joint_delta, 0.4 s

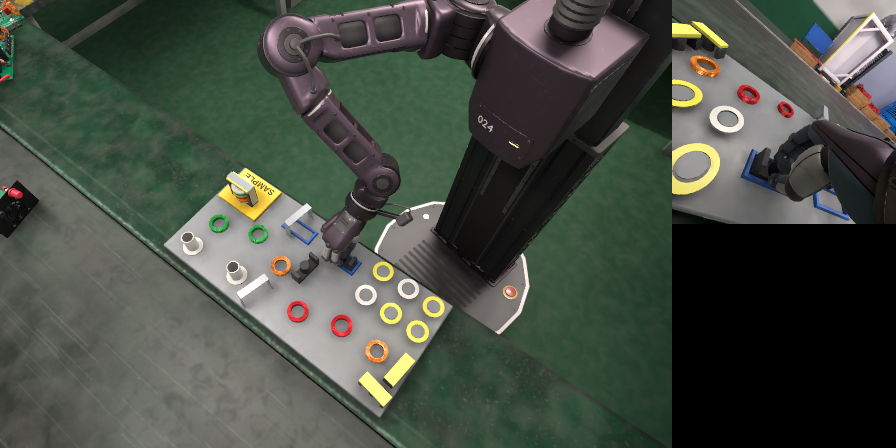R joints 100 26 -140 131 -154 70 -48, 415 -78 789, 2 2 -100, 100 -3 2, 13, tips 13 27 104, 20 52 105, 4 52 105, -9 35 47, -18 35 42. Torso joints 601. Base. Camera 675 208 1617, -31 -37 -87, -76 65 0

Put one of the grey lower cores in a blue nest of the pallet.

R500500500500500500500508t500495500i500504500m500504500r500500500l500500500 B500500500
